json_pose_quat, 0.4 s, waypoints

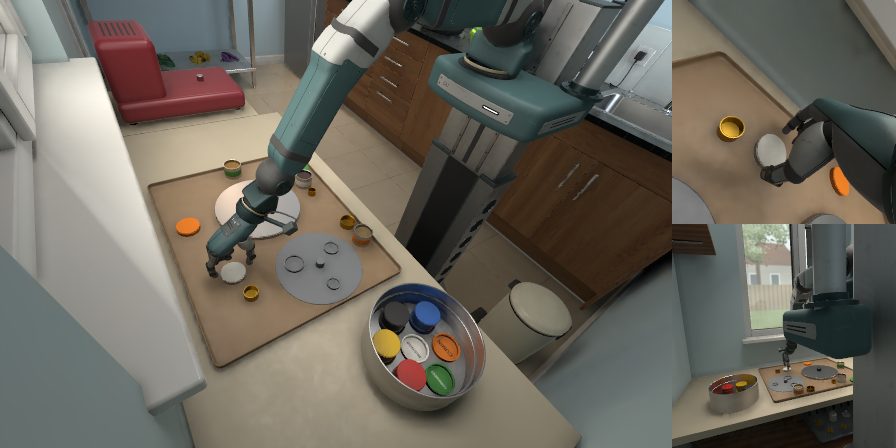R 718 7 35, 0 0 -100, 100 -1 0, 41, tips 15 8 124, 15 85 125, 6 44 74. Base. Camera 815 434 626, -46 -53 -71, -83 54 14
{"arm": {"position": [0.718, 0.007, 0.035], "rotation": [0.001, -0.712, -0.702, 0.000], "gripper": 0.041, "thumb": [0.015, 0.008, 0.124], "index": [0.015, 0.085, 0.125], "middle": [0.006, 0.044, 0.074]}, "base": [0.000, 0.000, 0.000]}

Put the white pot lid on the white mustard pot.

{"arm": {"position": [0.718, 0.007, 0.020], "rotation": [0.000, -0.712, -0.702, -0.001], "gripper": 0.042, "index": [0.015, 0.086, 0.125], "middle": [0.006, 0.044, 0.073]}, "base": [0.000, 0.000, 0.001]}
